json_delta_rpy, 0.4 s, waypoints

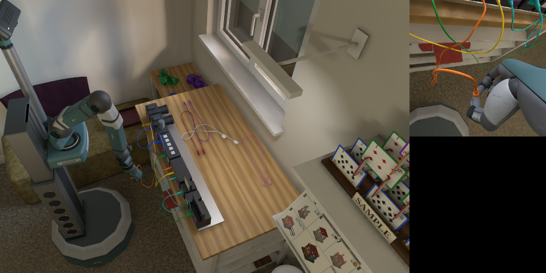R 348 -130 797, -29 33 -90, 67 -60 -44, 0, tips 18 36 107, 19 56 109, 6 45 63. Base. Camera 392 -1235 2351, 21 63 -75, 96 -28 4

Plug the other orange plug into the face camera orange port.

{"arm": {"position": {"x": 1.1, "y": 28.5, "z": 45.2}, "rotation": {"roll": -1.4, "pitch": 3.8, "yaw": 27.0}, "thumb": {"thumb_x": 2.3, "thumb_y": 21.0, "thumb_z": -13.1}, "index": {"index_x": 4.8, "index_y": -19.9, "index_z": -15.5}, "middle": {"middle_x": 0.0, "middle_y": 0.2, "middle_z": 0.5}}, "base": {"forward": 0.2, "left": 0.0, "turn_left": 0.0}}
